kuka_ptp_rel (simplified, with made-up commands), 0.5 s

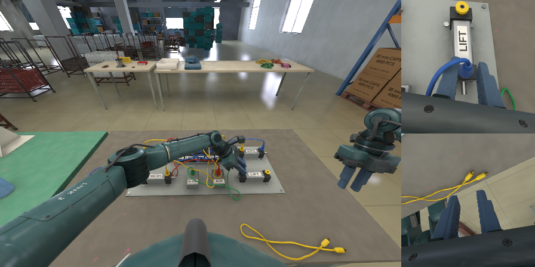R joints 88 86 -92 98 -81 103 31, 322 -469 199, -33 11 -94, -30 -95 0, 24. L joints 67 -7 -89 47 112 -52 114, 475 -204 87, -17 -69 -70, -97 23 1, 24. Torso joints 427. Base. Head -2 39. Camera 115 -3 586, 78 -2 -63, -3 -100 0

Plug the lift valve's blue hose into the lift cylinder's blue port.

R: PTP_REL {A1 0.01, A2 0.01, A3 0.01, A4 0.06, A5 0.00, A6 0.01, A7 0.06}
L: PTP_REL {A1 2.76, A2 5.53, A3 0.69, A4 7.85, A5 -0.65, A6 -1.00, A7 3.54}
L: GRIP(33.9)
